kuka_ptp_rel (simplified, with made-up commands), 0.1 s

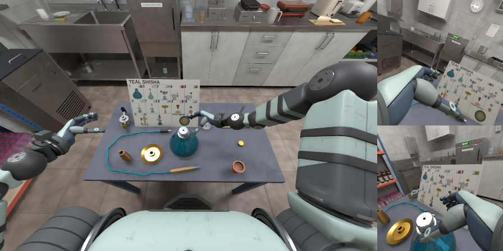R joints 124 16 7 112 -47 7 -6, 473 -15 922, -24 79 -56, 96 28 -1, 81, tips 13 -11 103, 18 89 104, 3 89 105, -10 89 102. L joints 140 128 69 142 54 7 -11, 401 339 1030, 57 -73 -38, -78 -63 5, 81, tips 13 10 103, 18 -89 104, 3 -89 105, -11 -90 102. Torso joints 684. Base. Head 0 55. Camera 125 2 1406, 57 0 -82, 0 -100 0

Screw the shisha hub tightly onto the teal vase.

R: PTP_REL {A1 -0.45, A2 0.26, A3 -0.37, A4 0.19, A5 -0.73, A6 0.51, A7 -0.37}
R: SET_thumb({thumb_x -0.2, thumb_y 0.9, thumb_z -0.3})
R: SET_index({index_x 0.0, index_y -1.0, index_z 0.0})
R: SET_middle({middle_x 0.0, middle_y -1.2, middle_z 0.0})
L: PTP_REL {A1 0.08, A2 -0.55, A3 -0.58, A4 -1.03, A5 -0.19, A6 -0.69, A7 -0.94}
L: SET_thumb({thumb_x 0.0, thumb_y -1.5, thumb_z 0.5})
L: SET_index({index_x 0.0, index_y 1.5, index_z 0.5})
L: SET_middle({middle_x 0.0, middle_y 1.5, middle_z 0.0})
L: SET_ring({ring_x 0.0, ring_y 2.0, ring_z 0.0})
